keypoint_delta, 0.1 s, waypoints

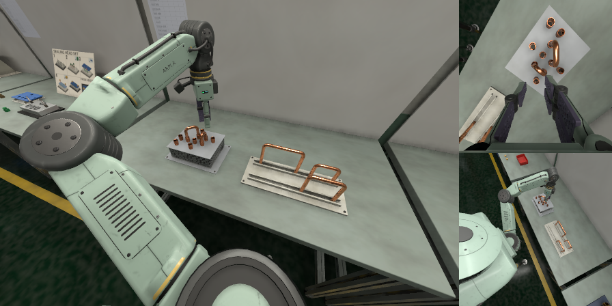R -87 306 493, -1 100 0, -31 -1 95, 34. Base. Camera 491, 0 70 72, 100 0 0

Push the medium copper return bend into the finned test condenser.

R597505469494499496510500500 B500500500
